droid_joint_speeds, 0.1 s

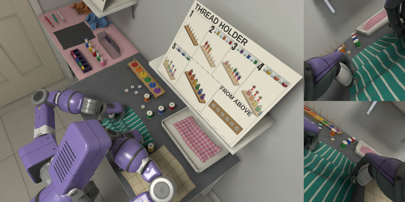R joints 151 14 -84 119 -107 105 -72, 482 49 46, 4 0 -100, 99 -11 4, 0, tips 15 41 122, 20 55 125, 4 54 124, -13 52 121. L joints 123 75 -60 136 70 -82 54, 504 229 14, 4 -1 -100, -99 11 -4, 10, tips 15 -36 123, 21 -60 125, 4 -61 125, -13 -57 121. Torso joints 130. Base. Camera 274 -368 1081, 34 45 -83, 79 -61 0

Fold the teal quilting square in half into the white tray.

[0.00, 0.00, 0.00, 0.00, 0.00, 0.00, 0.00, 1.00, 0.000, 0.000, 0.000, 0.000, 0.000, 0.000, 0.000, 0.000, 0.000, 0.000, 0.000, 0.000, 0.00, -0.01, 0.00, -0.04, 0.00, 0.01, -0.03, 0.99, 0.008, -0.037, -0.008, 0.000, 0.025, -0.001, 0.000, 0.016, -0.007, 0.000, 0.000, 0.000, 0.000, 0.000, 0.000, 0.00]
